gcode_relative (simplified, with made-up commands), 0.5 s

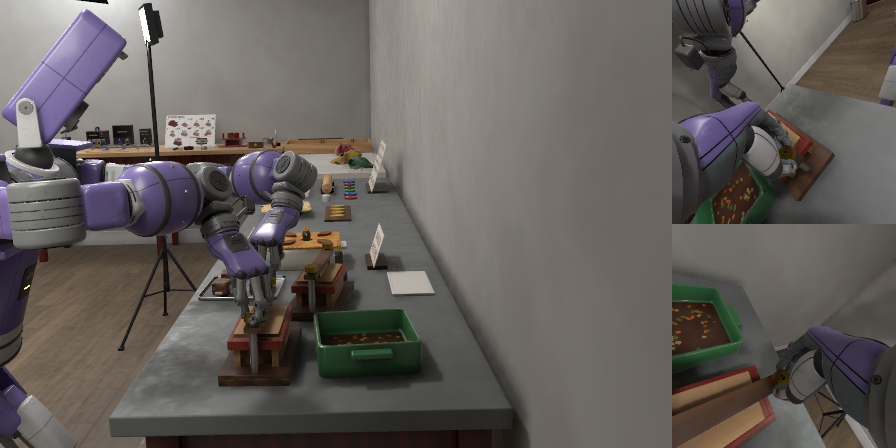R 532 -258 122, 1 0 -100, 61 -79 0, 21, tips 14 28 124, 24 64 125, 7 64 126, -10 43 55. L 539 -50 123, 0 -1 -100, 39 92 -1, 21, tips 16 -28 125, 24 -63 125, 6 -64 125, -11 -43 56. Base. Camera 678 -1327 490, 0 98 -20, 100 0 -3

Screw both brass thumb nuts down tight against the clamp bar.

T1 G91 G1 X0.5 Y-0.2 Z-0.6 A0.1 B0.2 C43.1 S31.6
T1 M100 (thumb) -0.8 -10.3 -0.7
T1 M100 (index) 0.3 7.8 0.1
T1 M100 (middle) 0.0 11.1 -0.6
T1 M100 (ring) 0.0 -1.0 2.1
T2 G91 G1 X1.0 Y0.5 Z-1.3 A0.5 B0.0 C43.1 S29.0
T2 M100 (thumb) 0.0 9.1 0.4
T2 M100 (index) 0.1 -6.5 0.3
T2 M100 (middle) 0.0 -6.4 0.2
